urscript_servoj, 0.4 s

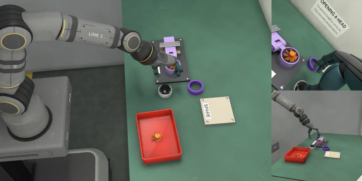R joints 9 11 23 114 -35 20 43, 520 89 80, 4 2 -100, 100 -2 4, 41, tips 12 13 104, 18 67 105, 4 66 105. Torso joints 441. Camera 439 -635 979, -2 60 -80, 100 -6 -7
servoj([0.1625, 0.1957, 0.4014, 1.9959, -0.6173, 0.3487, 0.7545])
rq_move(125)
set_thumb([0.012, 0.013, 0.104])
set_index([0.018, 0.067, 0.105])
set_middle([0.004, 0.066, 0.105])
set_torso([0.441])

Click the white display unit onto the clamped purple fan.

servoj([0.2279, 0.1753, 0.4277, 2.0200, -0.5391, 0.3438, 0.6280])
rq_move(122)
set_thumb([0.012, 0.012, 0.104])
